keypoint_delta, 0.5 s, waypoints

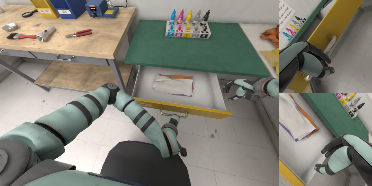R 387 390 204, -1 100 -9, 7 9 99, 29, tips 13 19 104, 18 60 105, 3 60 105. L 156 527 115, 11 98 18, -50 21 -84, 8, tips 13 -28 105, 18 -50 105, 4 -48 104. Base. Head 10 46. Camera 1243, -4 87 50, 100 5 0

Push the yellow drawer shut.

R500500499500501506501500498t500500500i500501500m500501500 L506501532497500496501499504t500500500i500500500m499494502 B500500500 E501500
